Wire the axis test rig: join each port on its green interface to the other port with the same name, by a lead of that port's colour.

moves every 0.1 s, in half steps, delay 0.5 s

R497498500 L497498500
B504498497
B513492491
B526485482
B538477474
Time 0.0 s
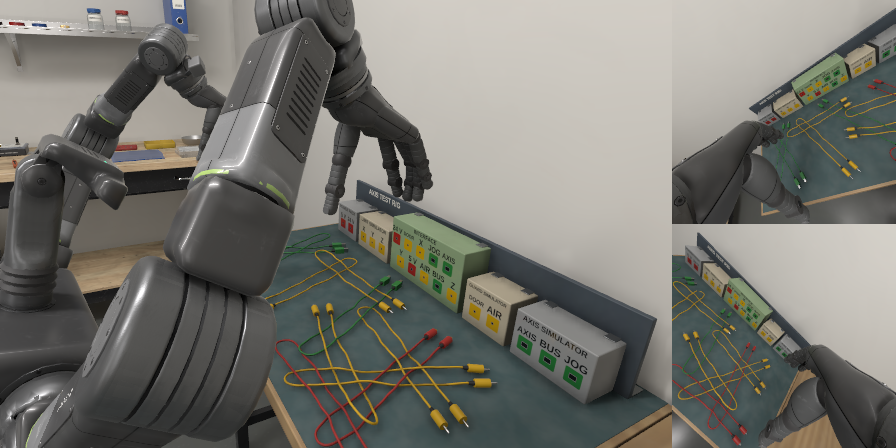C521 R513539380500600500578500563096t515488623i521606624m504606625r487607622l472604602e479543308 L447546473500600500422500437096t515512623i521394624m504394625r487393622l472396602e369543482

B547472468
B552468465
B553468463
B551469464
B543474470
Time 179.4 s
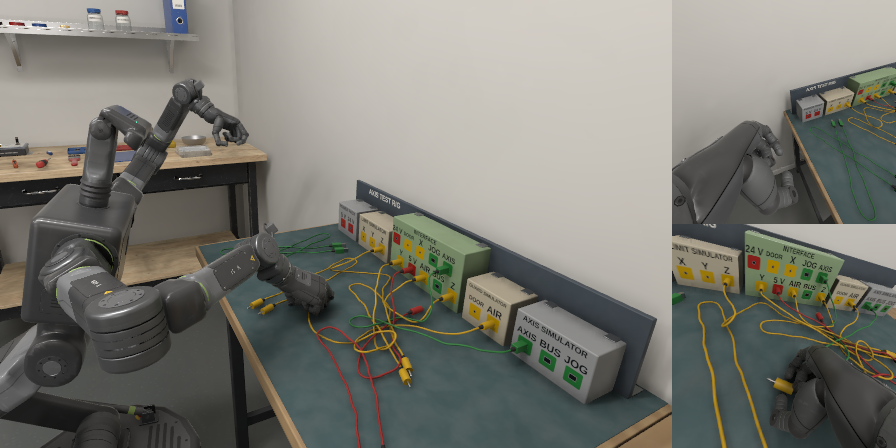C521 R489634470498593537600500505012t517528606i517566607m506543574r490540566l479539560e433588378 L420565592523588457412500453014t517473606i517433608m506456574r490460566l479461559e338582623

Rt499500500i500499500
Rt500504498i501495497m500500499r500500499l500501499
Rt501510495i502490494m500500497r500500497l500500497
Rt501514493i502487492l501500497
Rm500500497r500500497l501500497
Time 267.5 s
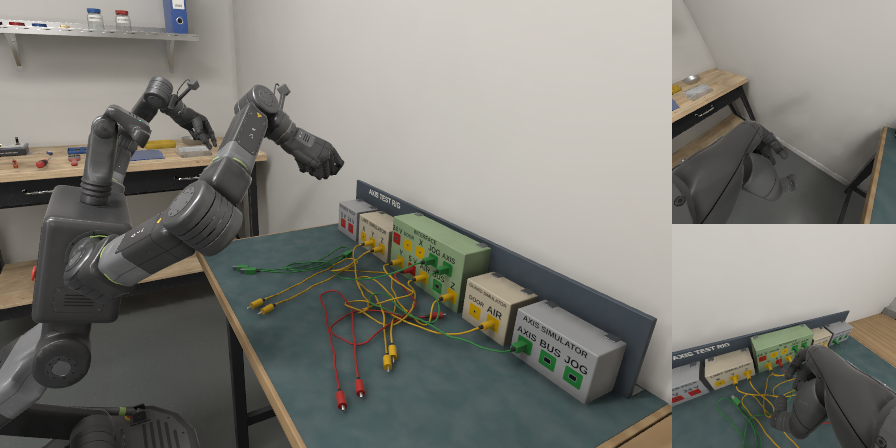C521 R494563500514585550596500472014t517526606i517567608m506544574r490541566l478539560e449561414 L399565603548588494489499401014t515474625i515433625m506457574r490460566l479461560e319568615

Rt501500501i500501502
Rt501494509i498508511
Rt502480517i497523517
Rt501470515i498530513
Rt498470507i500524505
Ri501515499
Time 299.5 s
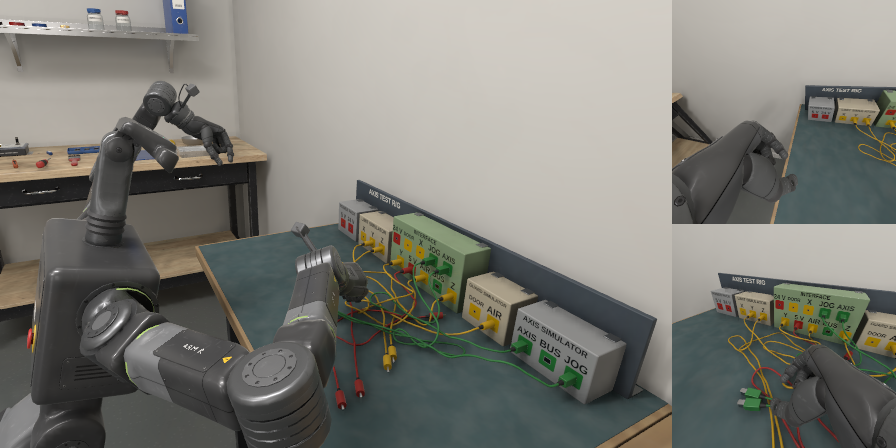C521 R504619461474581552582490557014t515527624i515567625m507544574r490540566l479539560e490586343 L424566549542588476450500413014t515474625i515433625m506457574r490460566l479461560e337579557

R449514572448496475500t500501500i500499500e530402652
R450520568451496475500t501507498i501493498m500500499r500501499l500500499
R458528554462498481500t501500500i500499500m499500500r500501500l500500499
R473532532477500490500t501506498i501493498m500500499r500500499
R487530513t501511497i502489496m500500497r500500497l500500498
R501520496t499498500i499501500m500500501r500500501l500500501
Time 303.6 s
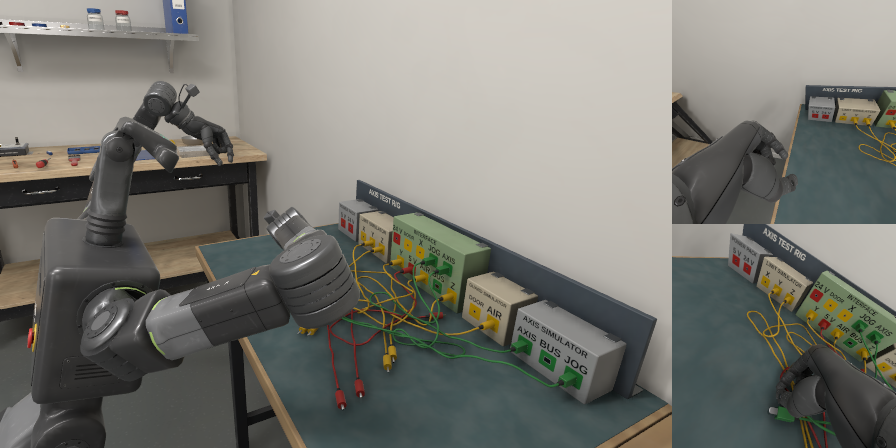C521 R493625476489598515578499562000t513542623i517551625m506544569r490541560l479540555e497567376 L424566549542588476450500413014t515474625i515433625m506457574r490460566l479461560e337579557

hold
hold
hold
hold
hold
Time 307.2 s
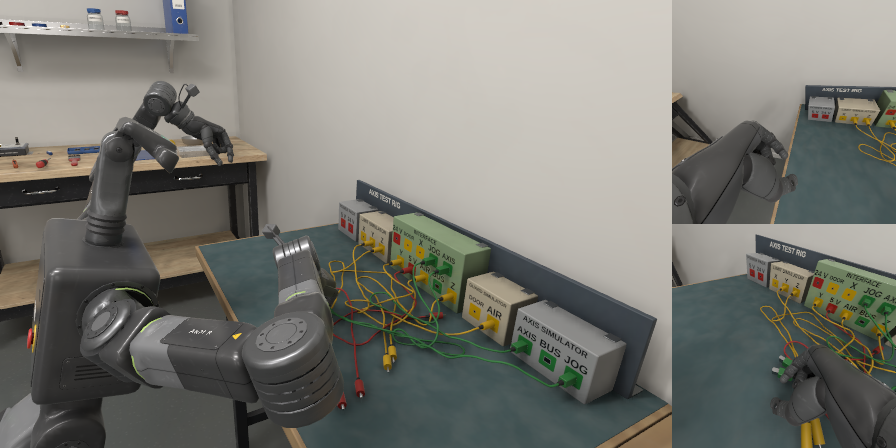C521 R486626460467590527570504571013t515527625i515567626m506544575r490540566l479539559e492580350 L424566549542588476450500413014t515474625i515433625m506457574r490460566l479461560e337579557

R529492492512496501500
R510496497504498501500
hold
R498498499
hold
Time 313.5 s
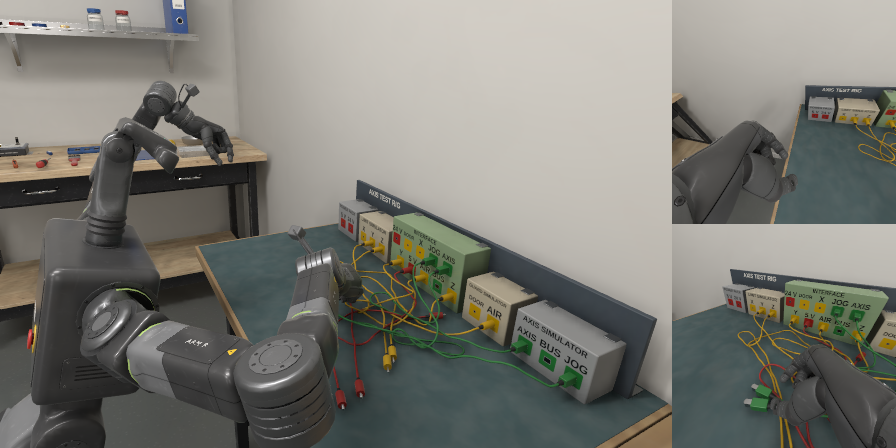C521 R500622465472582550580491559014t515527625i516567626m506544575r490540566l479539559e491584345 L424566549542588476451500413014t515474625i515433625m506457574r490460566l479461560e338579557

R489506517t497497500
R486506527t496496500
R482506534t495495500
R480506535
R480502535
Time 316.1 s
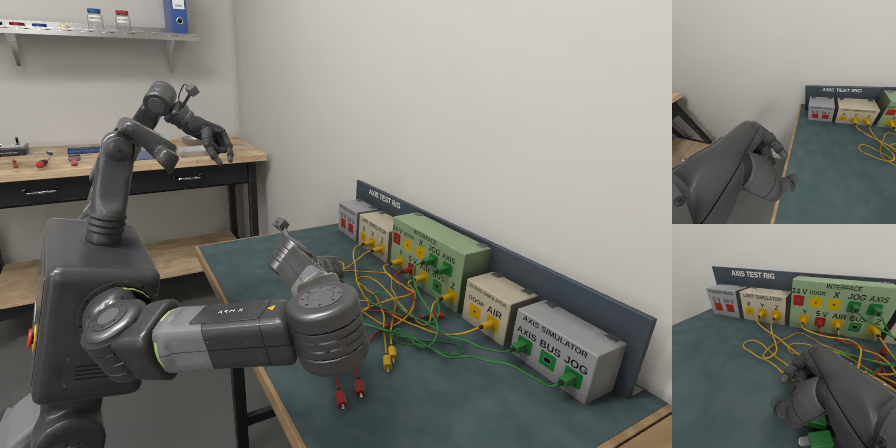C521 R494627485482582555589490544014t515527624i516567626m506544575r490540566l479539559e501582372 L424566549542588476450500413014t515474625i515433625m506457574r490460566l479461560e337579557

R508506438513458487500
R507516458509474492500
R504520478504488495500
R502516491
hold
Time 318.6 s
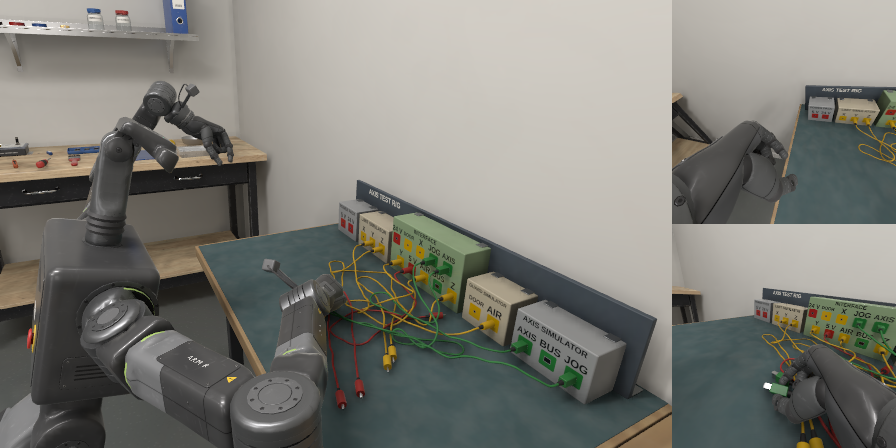C521 R491628464474578556562469572006t515532624i515562625m506544574r490540566l479539559e489594340 L424566549542588476450500413014t515474625i515433625m506457574r490460566l479461560e337579557

R496498495
R493498492
R490498490t499498500
R490498490
R490498490
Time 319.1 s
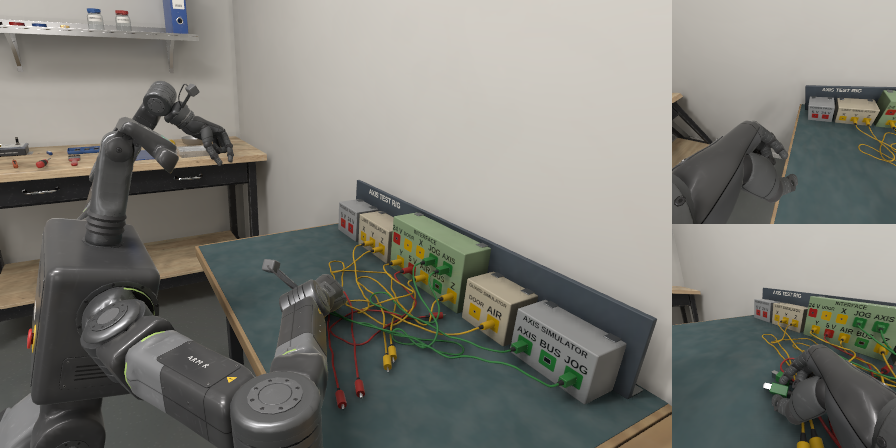C521 R491628464473578556562469572007t515531624i515563625m506544574r490540566l479539559e489594340 L424566549542588476450500413014t515474625i515433625m506457574r490460566l479461560e337579557

R490498490
R491500488
R491500488t500501500i500499501
R492500491
R494500495
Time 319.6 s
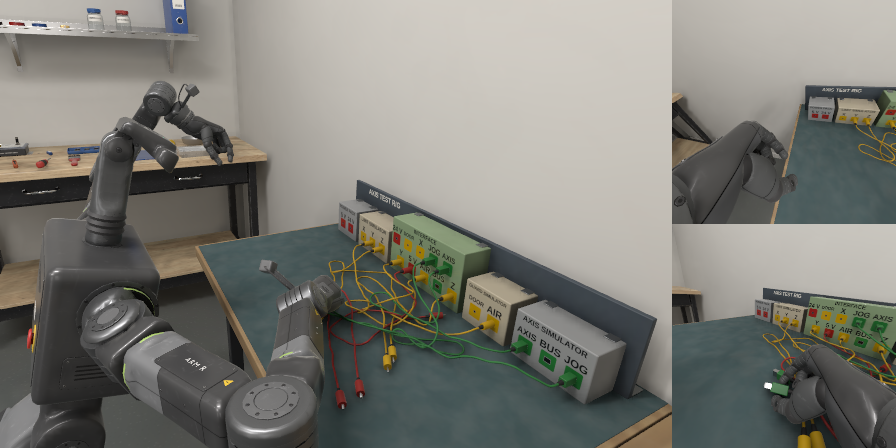C521 R490628463474578556562469572008t515530625i515564625m507544575r490540566l479539559e488594339 L424566549542588476450500413014t515474625i515433625m506457574r490460566l479461560e337579557

hold
hold
Ri499498499
hold
Ri500497499
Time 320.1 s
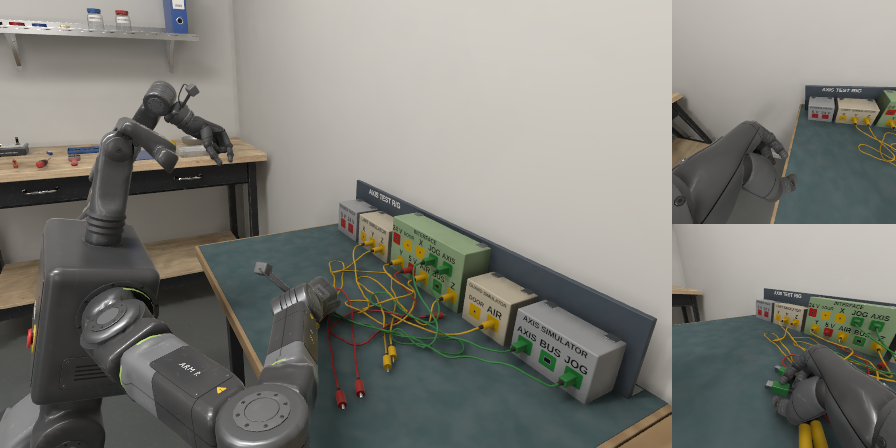C521 R488628460474578557562469572009t515530624i515564626m507544575r490540566l479539559e486595337 L424566549542588476450500413014t515474625i515433625m506457574r490460566l479461560e337579557

Ri500497499
hold
R500500503498496503500i500497499
R505498506496492505500e510480510
R508498509495492506500i500497499
R508500509494496505500
R505502506491498508500
R504504505488500509500
R505508504487500510500i499501501
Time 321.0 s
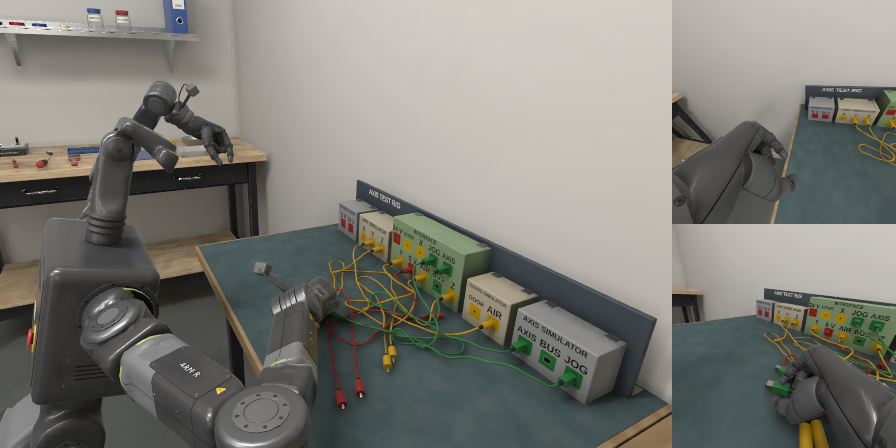C521 R488628460474578556562469572009t515530624i515564626m507544575r490540566l479539559e486595337 L424566549542588476450500413014t515474625i515433625m506457574r490460566l479461560e337579557

R504512501484500511500i499502501
R503514500484500511500
R501514498485500509500
R498508499492500507500i500499500
R498506499
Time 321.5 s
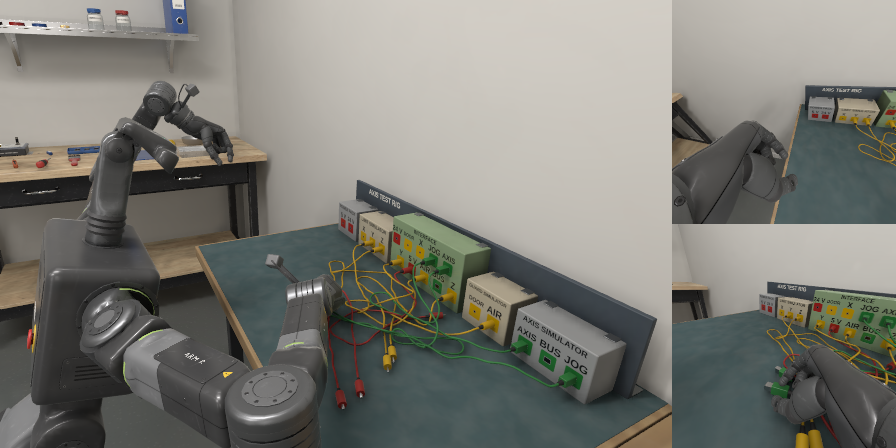C521 R489628462466579550561478576007t515530624i516560624m507544575r490540566l479539559e489591340 L424566549542588476450500413014t515474625i515433625m506457574r490460566l479461560e338579557

hold
Rt498503501i501494500
hold
Rt498501500
Rt498507497i501490496m500500499r500500499l500500499
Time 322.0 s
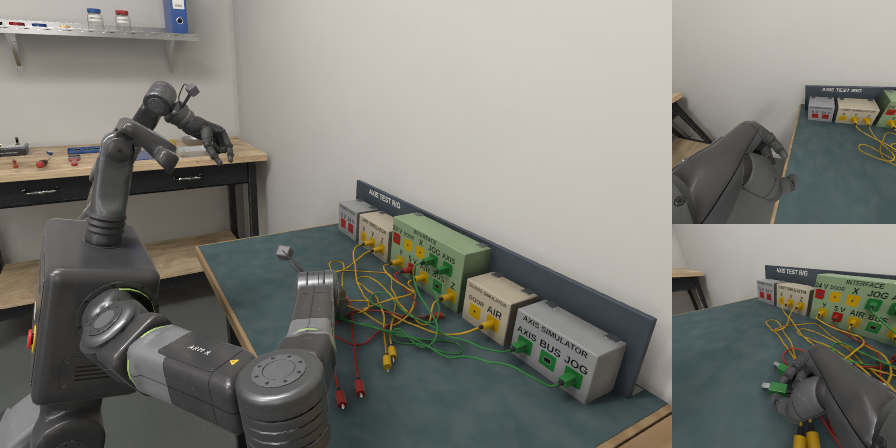C521 R490630462460581543562489578006t517532624i515563626m507544575r490540566l479539559e491588344 L424566549542588476450500413014t515474625i515433625m506457574r490460566l479461560e338579557

Rt499516494i503482493m500500497r500500497l500500497
Rt500524490i504477489
Ri504479490m500500497r500500497l501501497
Ri502478490m500500497r500500497l501501498
Ri498478490m500500497r500500497l501501498
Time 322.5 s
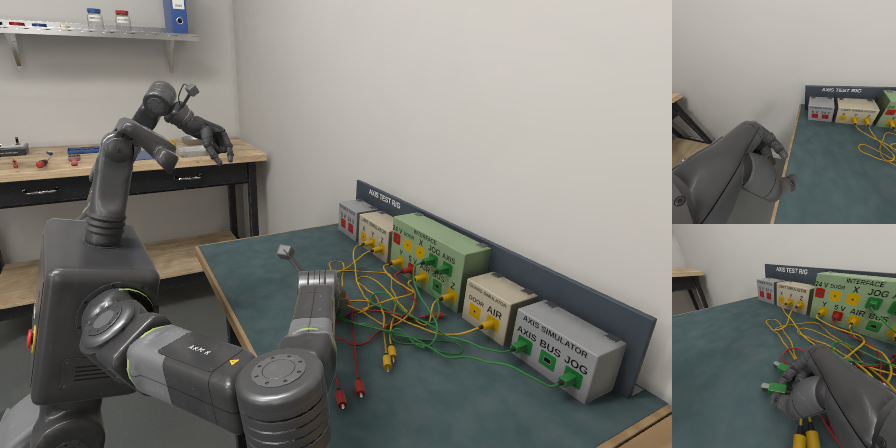C521 R490630462459581542562491578004t518534625i516561626m507544575r490540566l479539559e491588344 L424566549542588476450500413014t515474625i515433625m506457574r490460566l479461560e338579557

Rt501523491i498477490m500500497r500500497l500500498
hold
R500500500i501477490m500500497r500501497l500500498
R500488500
R500468500500504500500t502523491m500500497r500501498l500501498
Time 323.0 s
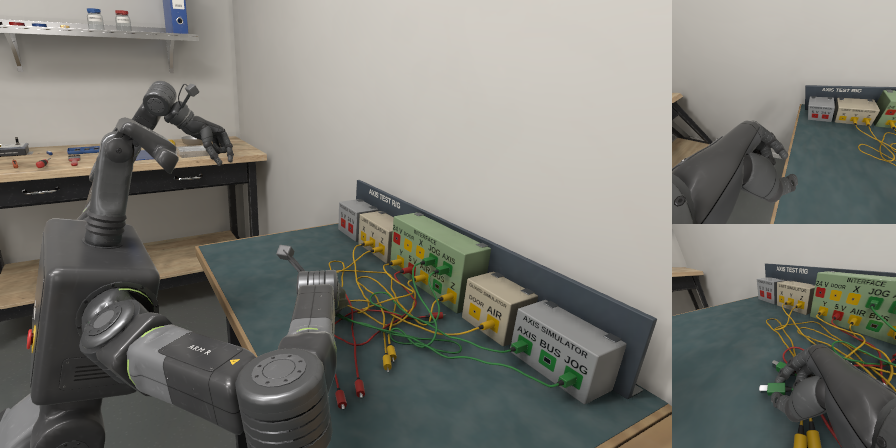C521 R490630462459581542562491578002t518535624i522558625m507544570r490540562l479540556e491588344 L424566549542588476450500413014t515474625i515433625m506457574r490460566l479461560e338579557

R507444498501518498500t502520493i501480492m500500497r500501498
R514428495501534498500t502513496i500487496e488470493
R525426494498548499500t501510497i501491497m500501498r499501499l500501499
R531434496498552499500t501512496i502489496r499501499
R534444498501548498500
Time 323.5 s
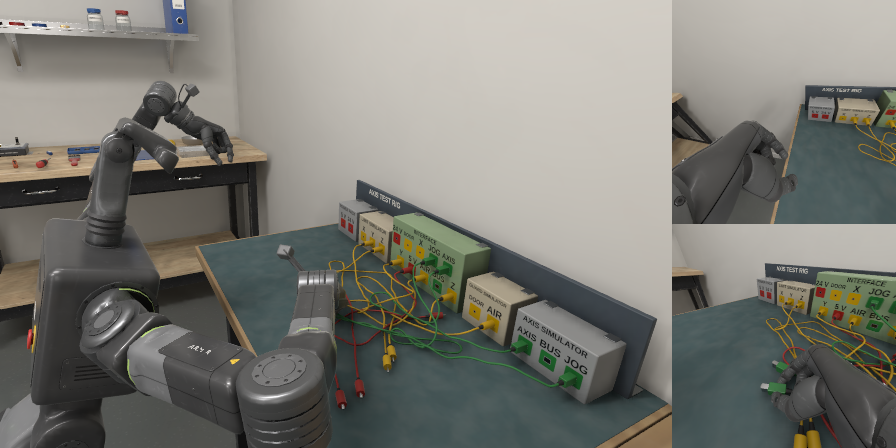C521 R490630462459581542562491578002t517535624i518559626m507544566r490541558l479540553e491588344 L424566549542588476450500413014t515474625i515433625m506457574r490460566l479461560e338579557

R530456498501534498500t501514495i503486495r500501500
R518474499500520500500t500510497i501489497r500501500
hold
hold
Ri502489496
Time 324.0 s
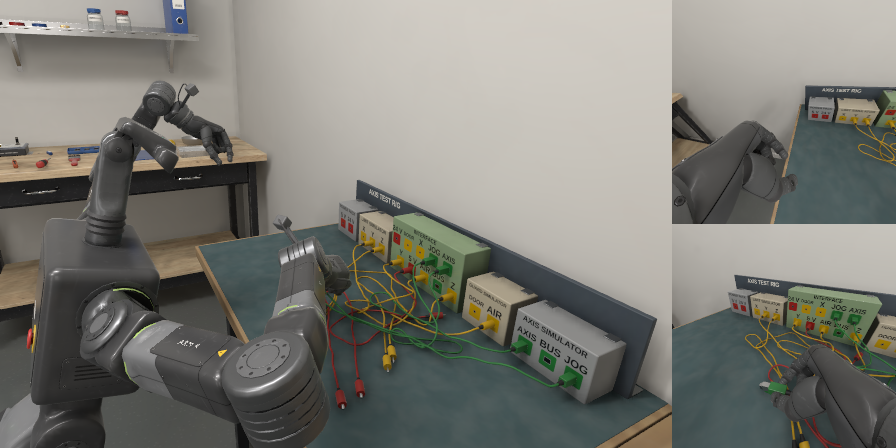C521 R495615462473582551581491558003t518534624i516559626m507545563r490542556l478542551e489582344 L423565549542588476450500413014t515474625i515433625m506457574r490460566l479461560e337579557

hold
hold
R500498497 B502496497
B506486488
B513471475
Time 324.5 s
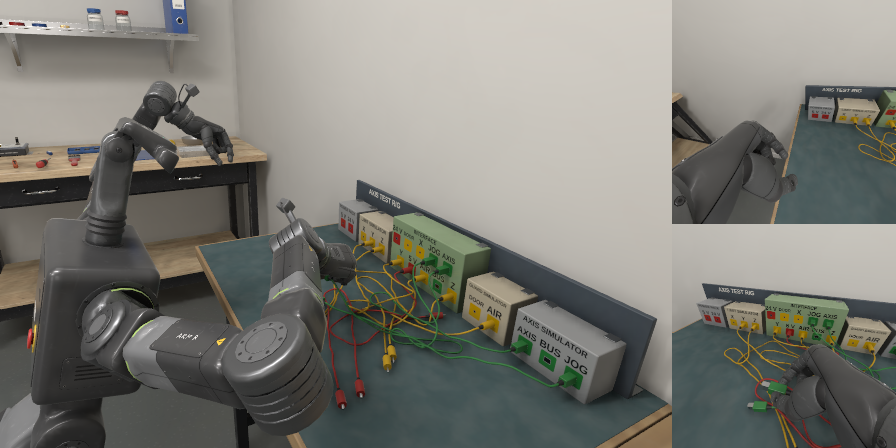C521 R500609462482582555590490543003t518534624i516559626m507545562r490543556l478542551e489579345 L424566549542588476450500413014t515474625i515433625m506457574r490460566l479461560e337579557

B518457463
B522449456
B522446455
B521450458
B518458464
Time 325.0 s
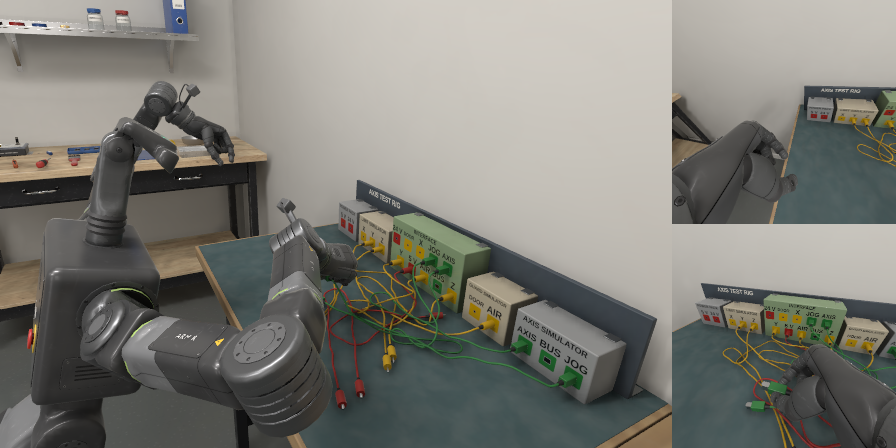C521 R501609460483582555590490542003t518534624i516559626m507545562r490543556l478542551e490579343 L426566548542587475449500414014t515474625i515433625m506457574r490460566l479461560e341579557

B513471474
B506486487
hold
hold
hold
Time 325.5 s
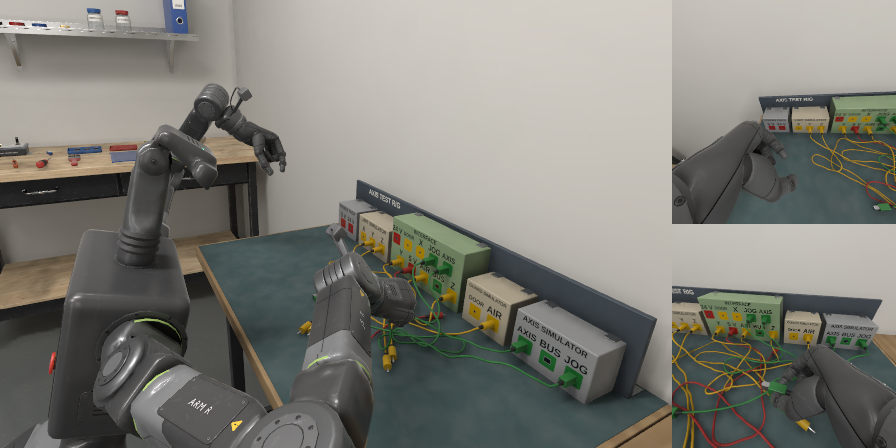C521 R528610424491581557595491529003t518534624i516559625m507545562r490543556l478542551e498579311 L467566522537588470437500422014t515474625i515433625m506457574r490460566l479461560e382579545

hold
hold
hold
hold
hold
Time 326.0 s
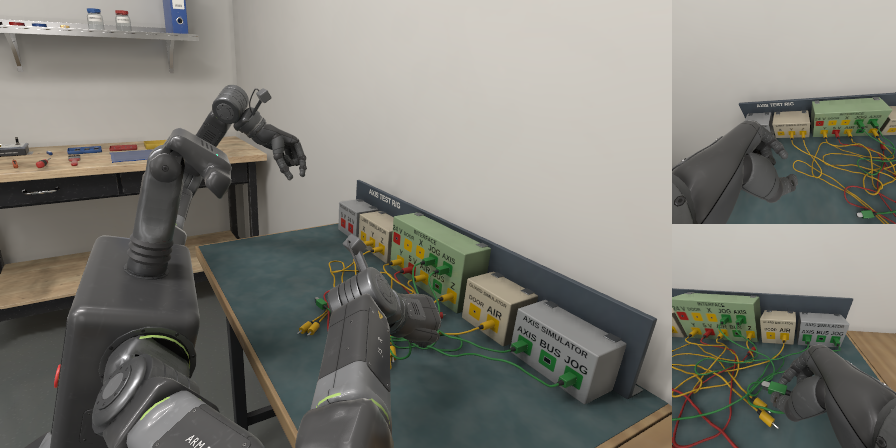C521 R534609413494582558597490524003t518534624i516559625m507545562r490543556l478542551e500578301 L477566514536588468434500425014t515474625i515433625m506457574r490460566l479461560e394579540

R516500489500510503500 L509500492
R536504477500520507500 L523504483
R559510462497538513500 L539508472
R573510455498554519500 L547510465
R577510453500566520500t499511497e513480523 L557512458
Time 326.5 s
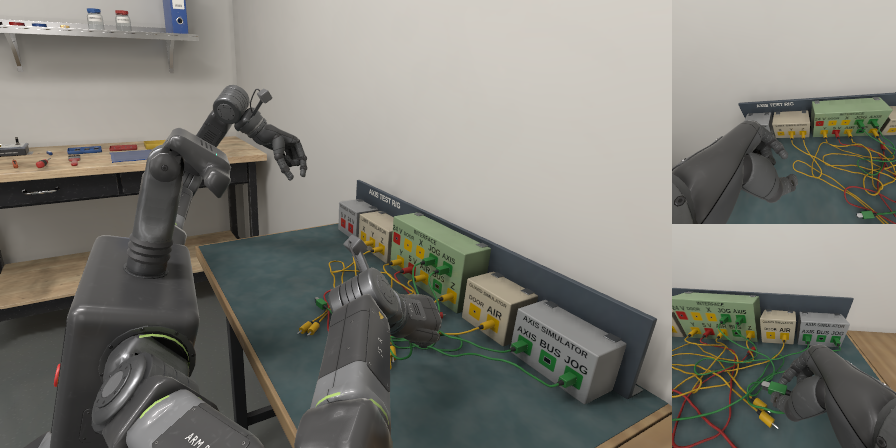C521 R534609413494582557597491524003t518534624i516559625m507545562r490543556l478542551e500579301 L477566514536588468434500425014t515474625i515433625m506457574r490460566l479461560e395579540

R573508455503570522500t499513496i502487496e515476527 L565514454498500499500
R569508457506570522500t499516495i503485495e517476531 L569516450
R567508459509570522500t499514495i502487495e520478536 L572518449
R567510459510570520500t498510496i501489496 L572516449500500497500
R567508459511570519500 L572516449
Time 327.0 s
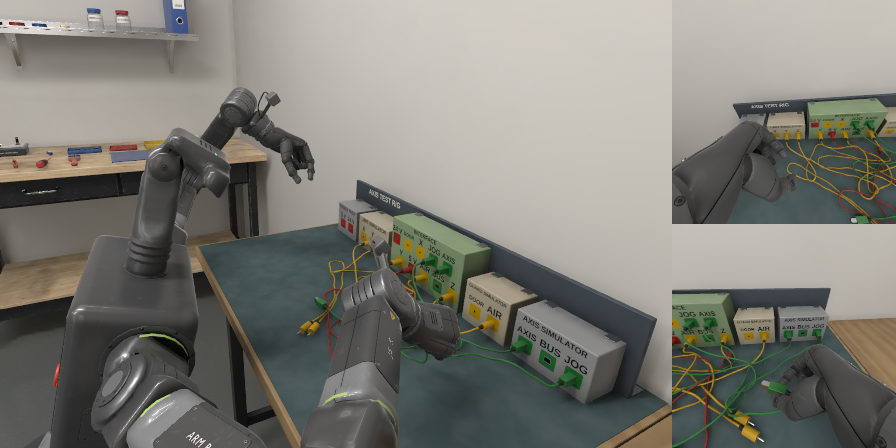C521 R544611407500582557600499502003t519534624i516559625m507545562r490543556l478542551e501579302 L484567510536588468434500425014t515474625i515433625m506457574r490460566l479461560e399576539

R570510455515568517500 L572516449498500496500e560478481
R573510455515566514500t500512496 L575516449e564478476
R567510459513552510500 L573514451e564478473
R557508468513538510500t500515495i502486495 L572518449498500499500
R540508493528520516500t500517494i503484494 L571516451
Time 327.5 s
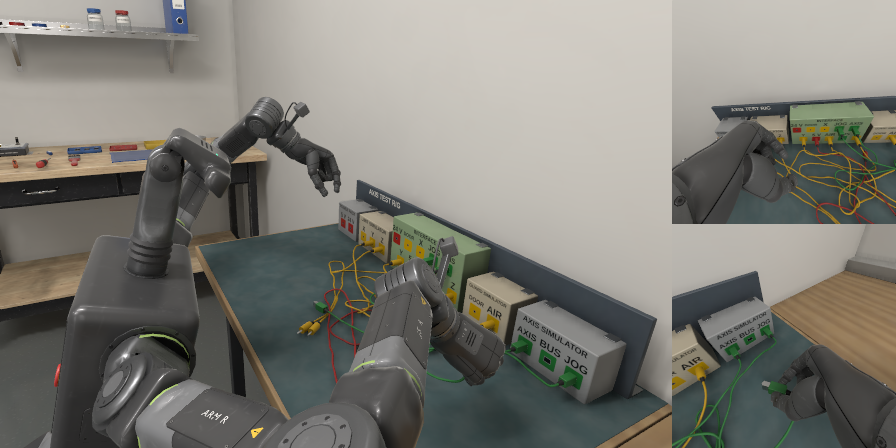C521 R563613397519580557583518447003t518535624i516559625m507545562r490543556l478542551e505574309 L501572498537587468434500425014t515474625i515433625m506457574r490460566l479461560e413570537

R524514518546508525500t500514495i502486495 L570516448
R515518529561500532500t500516494i503484494e507538488 L568516451500500497500
R512518530566498536500t500519494i503481493e505544484 L565514454
R512516530570498537500t501521492i504479491e505546486 L559512460
R511516531570498537500t501523491i504477490 L551510463498500499500
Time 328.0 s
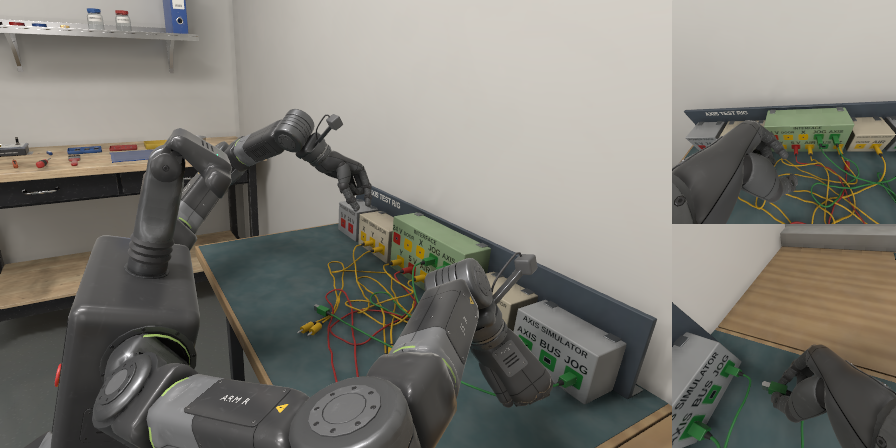C521 R580616387536577553547534419003t518534624i516559625m507545562r490543556l478542551e509573315 L519576486538586467434500425014t515474625i515433625m506457574r490460566l479461560e428565531

R513516533569498535500 L543510470
R513520535567498534500 L536508477
R515520539550500526500i500476489 L527504481e521494479
R513520538531500516500t504522491 L520504487e517498485
R506508528514500505500t506519493i500479492 L509500492500500497500e508500493
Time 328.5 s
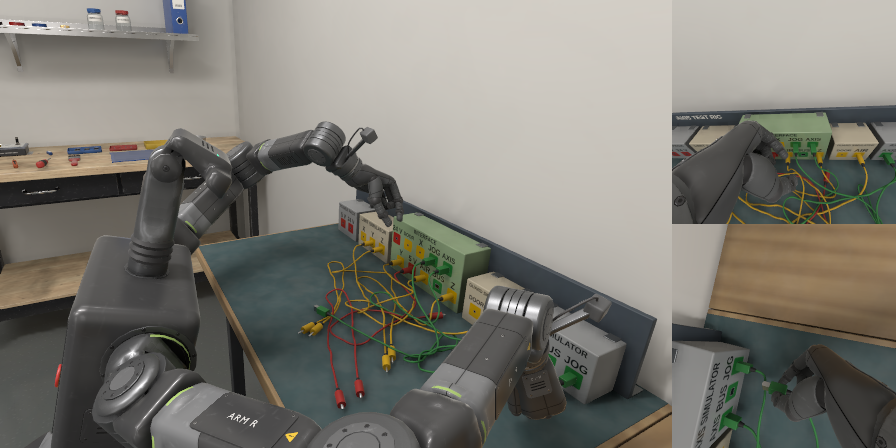C521 R584620394520552583529578445002t518535624i516559625m507545562r490543556l478542551e511582313 L536580474538586466434500425014t515474625i515433625m506457574r490460566l479461560e444563522

R500504513t505513496i502487496
Rt503510497i502490497 L497498500
R497496500500500500500t501510497
R497498500
hold
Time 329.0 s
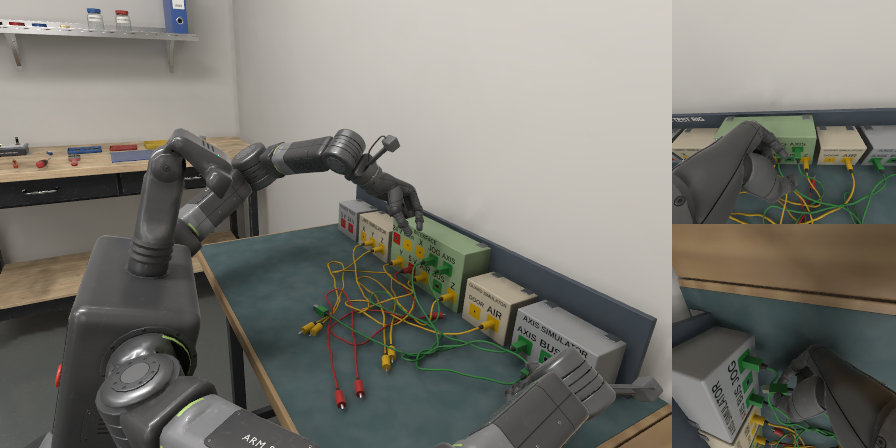C521 R588624403512512599507599487002t515535624i516559625m507545562r490543556l478542551e515594315 L545582468538586466434500425014t515474625i515433625m506457574r490460566l479461560e451562516

hold
hold
hold
hold
hold
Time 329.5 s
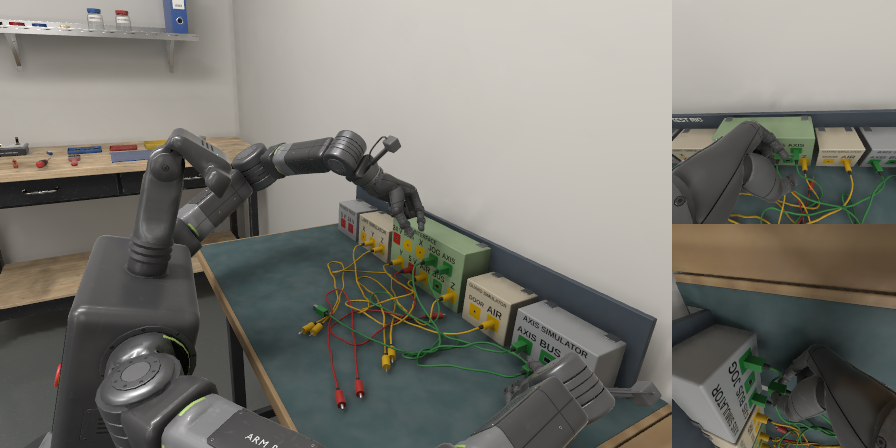C521 R589624404512510599506599489003t519534624i516559626m507545562r490543556l478542551e515595315 L546583468539585466434500425014t515474625i515433625m506457574r490460566l479461560e452563516

hold
hold
R496494505 L496498505
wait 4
R504498505
R511496511498502499500
R516496515498504499500
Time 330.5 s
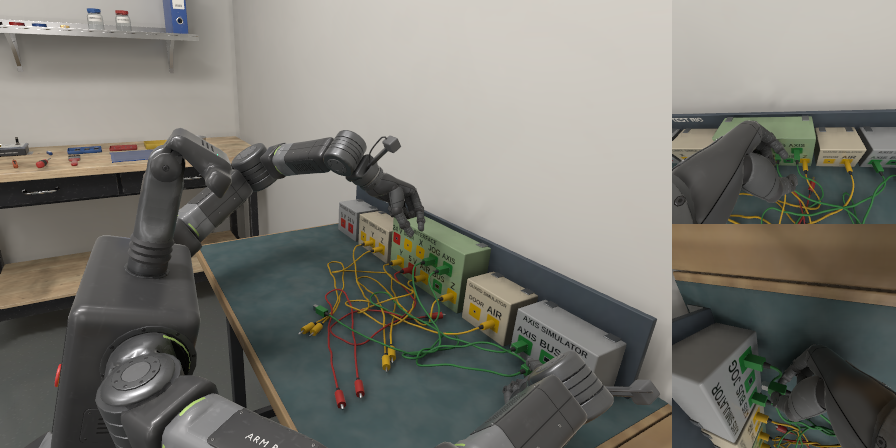C521 R589624405512510599506599489003t519534624i516559626m507545562r490543556l478542551e515595316 L546583468539585466434500425014t515474625i515433625m506457574r490460566l479461560e451563516

R516496512498506499500t497511497i501488496
R511498509498504499500
R510498507
R508496506
R507496508
hold
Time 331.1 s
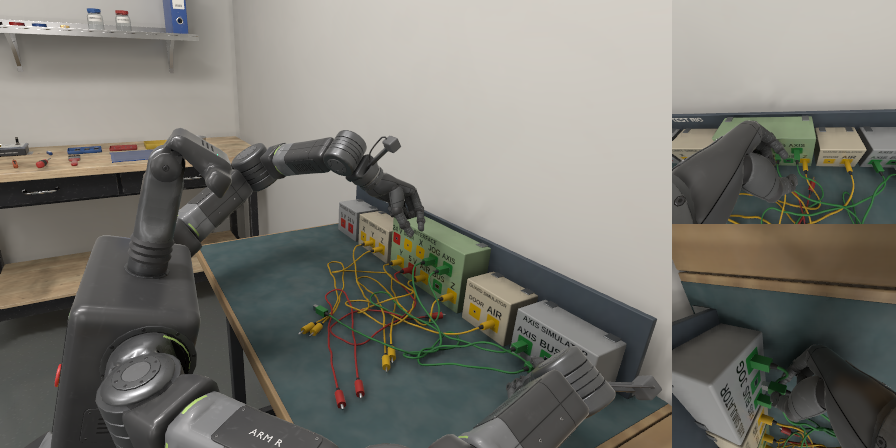C521 R591624407513510599506599489003t519534624i516559626m507545562r490543556l478542551e516595318 L546583468539585466434500425014t515474625i515433625m506457574r490460566l479461560e452563516

R501498506
Rt501514496i503485495
Rt501516495i503483494
Rt501519493i503480492
Rt502521492i504478491
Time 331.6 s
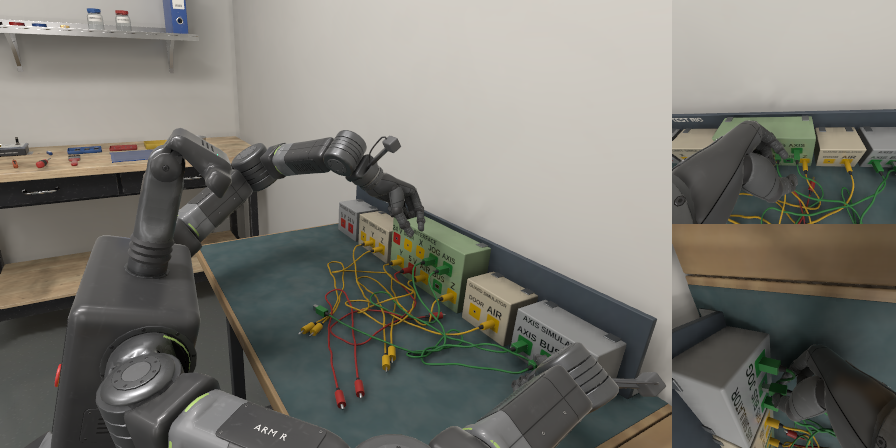C521 R594624408515511598506599488003t515534624i516559626m507545562r490543556l478542551e518595321 L546583468539585466434500425014t515474625i515433625m506457574r490460566l479461560e452563516

Rt502523491i505476490
Rt502523490i503474488
hold
Rt505516495i503481493
Rt505511497i502488496
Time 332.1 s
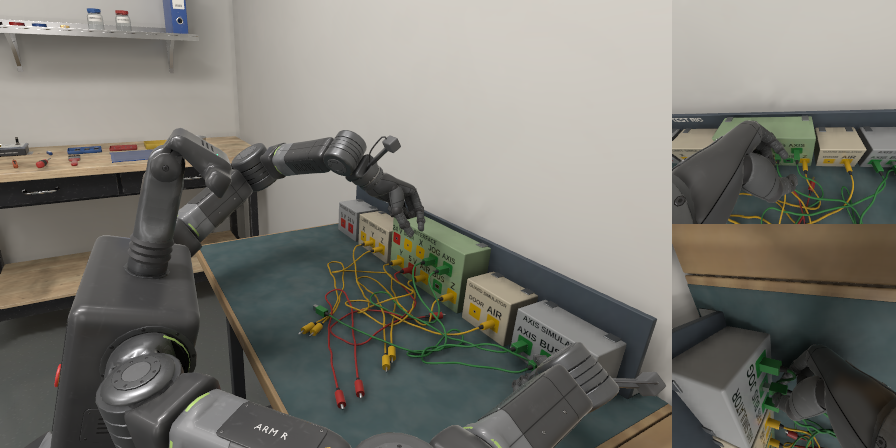C521 R594624408515511598506599488002t515535624i516559626m507545562r490543556l478542551e518595321 L546583468539585466434500425014t515474625i515433625m506457574r490460566l479461560e452563516

Rt505511497
Ri502487496
hold
R497496500
hold
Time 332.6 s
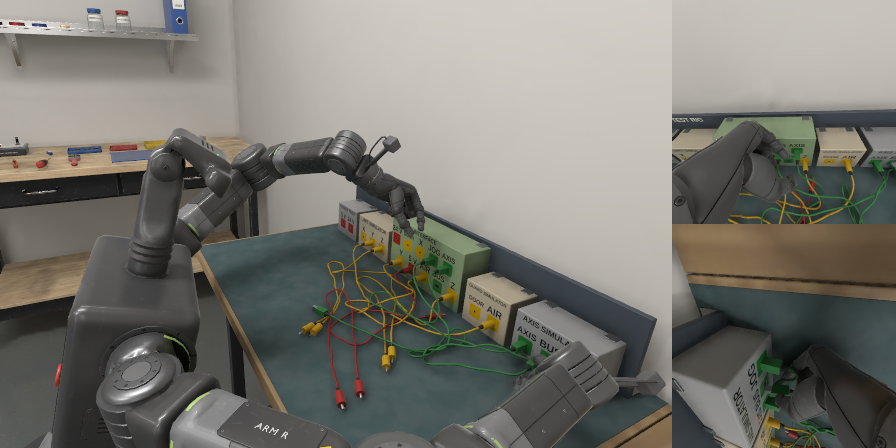C521 R594624408515511598506599488002t511535624i516559626m507545562r490543556l478542551e518595321 L546583468539585466434500425014t515474625i515433625m506457574r490460566l479461560e451563516

R494496498t503510497i502489496
R490496497t503509498i502490497
R486496495m500500501
R488498496t502508498i501491497r500500501l501500501
R491498498m500500502
Rl501499501
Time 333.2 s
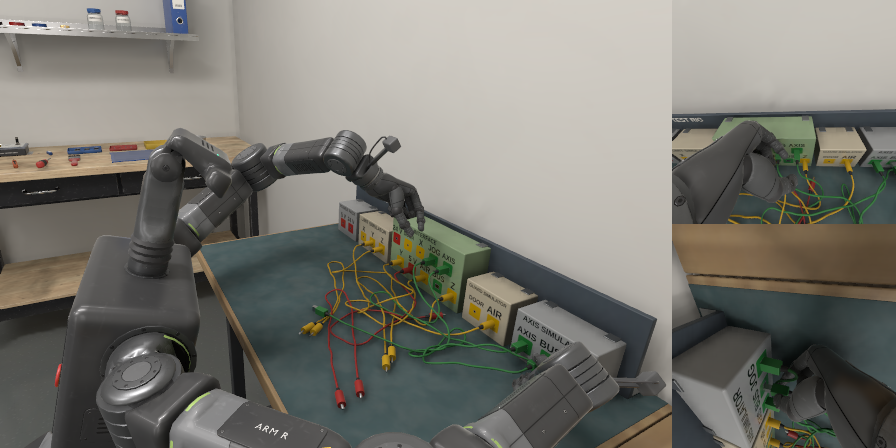C521 R594624408515511598506599488003t513534624i516559626m507545562r490543556l478542551e518595321 L546583468539585466434500425014t515474625i515433625m506457574r490460566l479461560e451563516

Ri501492498r500499501l500499501
R497496500t502508498m500499501
hold
Rm500500501
Rr500500501l501500501
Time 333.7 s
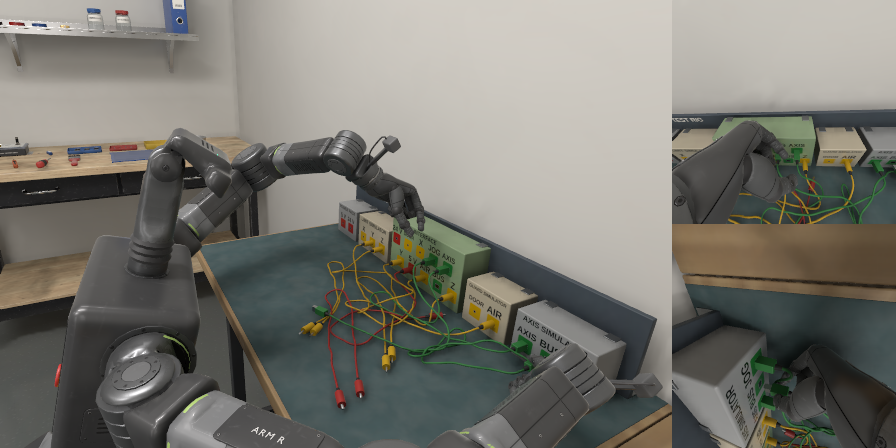C521 R592624407515511598507599488003t513533624i516559626m507545563r490543557l478542551e517595319 L546583468539585466434500425014t515474625i515433625m506457574r490460566l479461560e451563516

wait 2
R500498500505502509500
R503498500509504517500
R504498501513504523500
R504498501514504521500
hold
R499498502504502505500
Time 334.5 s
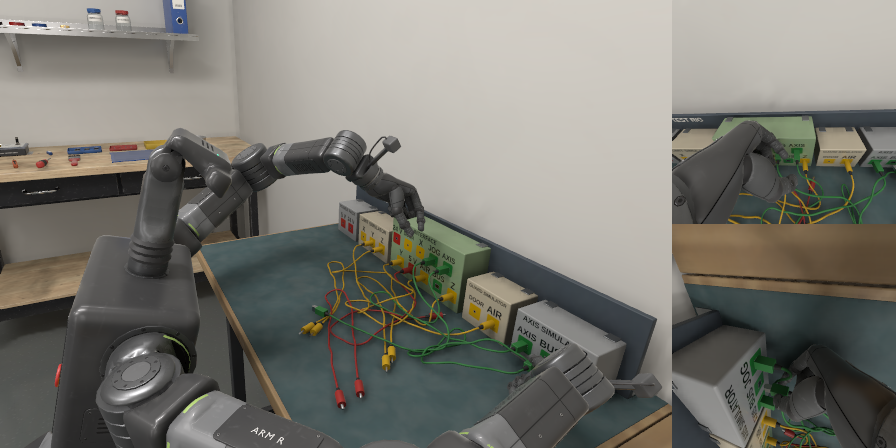C521 R592624407515511598506599488003t513534624i516559626m507545565r490542559l479541553e517595319 L546583468539585466434500425014t515474625i515433625m506457574r490460566l479461560e451563516

Ri501491497
Ri501492497
hold
hold
hold
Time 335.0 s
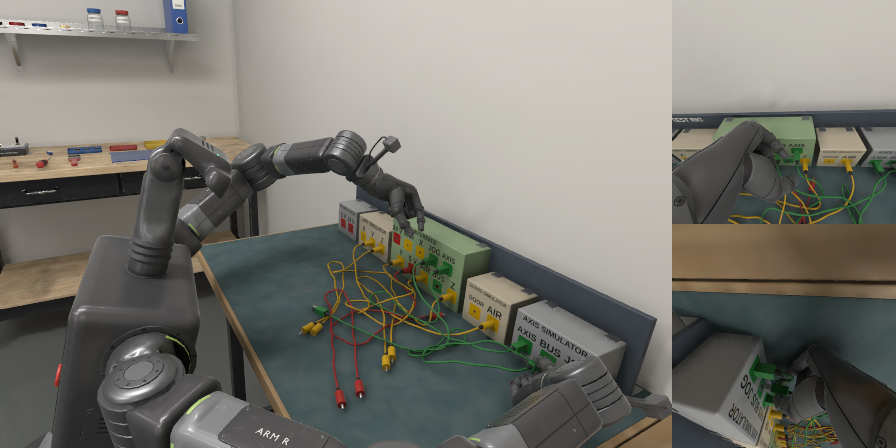C521 R594624407517504599491600497003t513534624i516559626m507545565r490542559l479541553e518597321 L546583468539585466434500425014t515474625i515433625m506457574r490460566l479461560e452563516

R497498500500498497500t502509497i501490497
R497498500498496496500t502510497r500500499l500500499
R502498501m500500499
R505498504t502511497i502488496m500500498r500501498
R508498506t503513497i503486496l500501499
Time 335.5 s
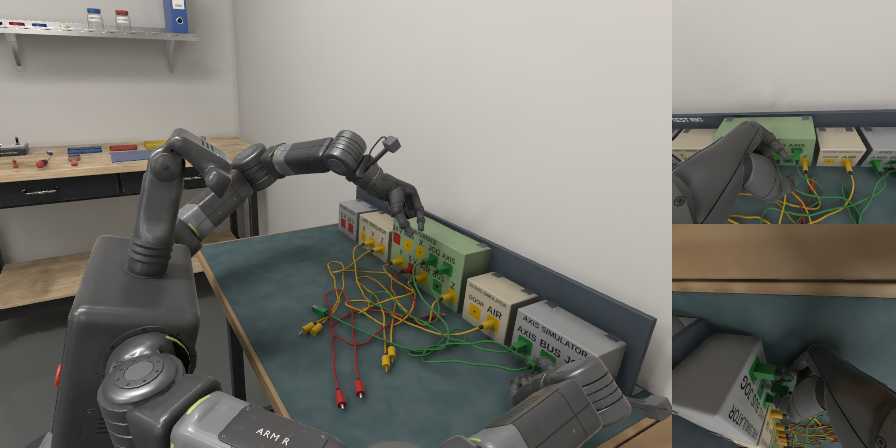C521 R593624407517504598491600497003t513533625i516559626m507545565r490542559l479541553e518597321 L546583468539585466434500425014t515474625i515433625m506457574r490460566l479461560e451563516

R508498506t503514496i503486495
Ri502486495m500500499r500500499
R502498504t503515495i501485494
Rt503517495i502483494
Rt504518494i503482493
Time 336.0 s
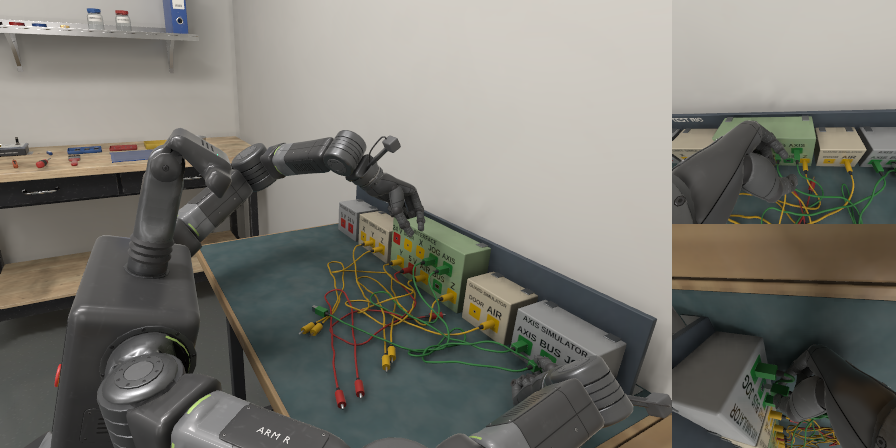C521 R594624407515505599493600496003t513534624i516559626m507545565r490542558l478541552e519597322 L546583468539585466434500425014t515474625i515433625m506457574r490460566l479461560e451563516

Rt504519494i503481493
hold
hold
R500496503
R504494505
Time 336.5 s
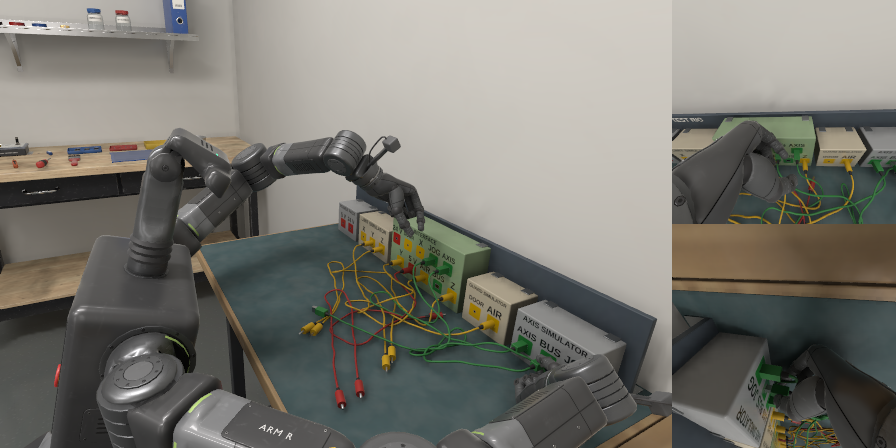C521 R595624408515505599492600496003t513534624i516558626m507545563r490543556l478542551e520597324 L546583468539585466434500425014t515474625i515433625m506457574r490460566l479461560e452563516

R505492506e505492514
R507492508
hold
hold
hold
hold
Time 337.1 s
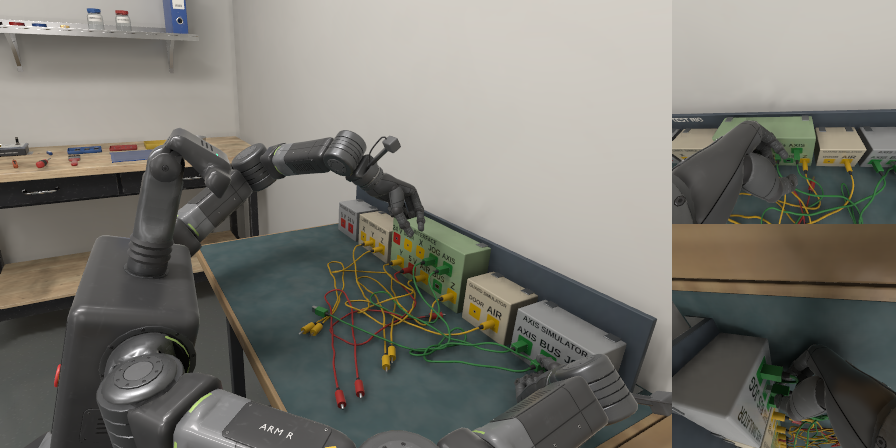C521 R596624408515505599492600496002t512534624i516558626m507545563r490543556l478542551e520597324 L546583468539585466434500425014t515474625i515433625m506457574r490460566l479461560e452563516

hold
hold
hold
R499494504t504516494i503482493m500500501
R498494503t504507497i502492496m500498503r500499504l501498502
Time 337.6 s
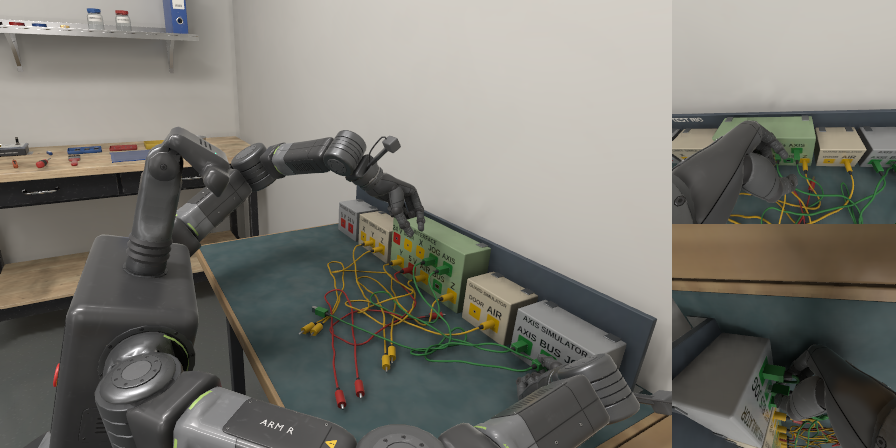C521 R596624408515505599492600496002t512535624i516559626m507545563r490543556l478542551e520596325 L546583468539585466434500425014t515474625i515433625m506457574r490460566l479461560e451563516

R496494502t503497500i500503499m499500506l501497504
Rt503493500i500507499m499499507r500499505l500498504
Rt502493501i499507500m500500506l500499503
R494496501i499506500m500500504
R479502494t500498500m500500505r500500502l500500502
R464504488498500499500i499504500m500500503
R453504482486500495500t500501500r500500502l501500502
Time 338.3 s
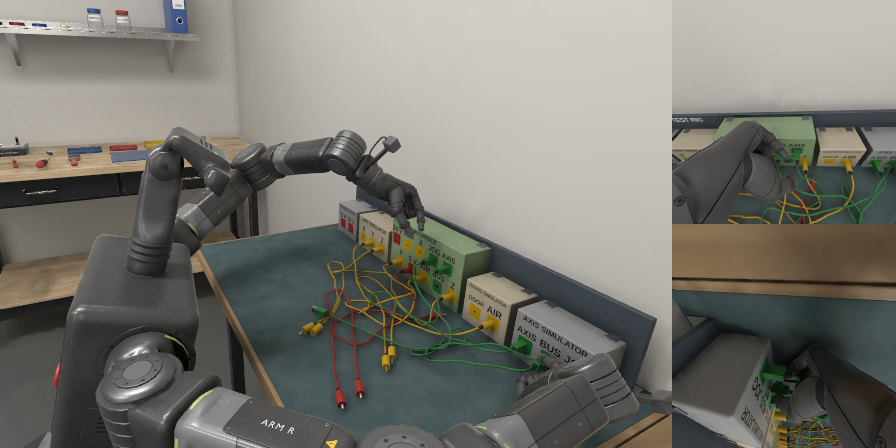C521 R596624408515505599492600496003t513534624i516560625m507543566r490542559l479540553e520596325 L546583468539585466434500425014t515474625i515433625m506457574r490460566l479461560e451563516

R453504482471500485500r500500502l501500502
R465498490442498470500
R477490497416498458500i499504501r500499501l500500501e499414527
R490482507411498454500i499503501r500499501e507406550
R495482509422498457500i500499500e505420559
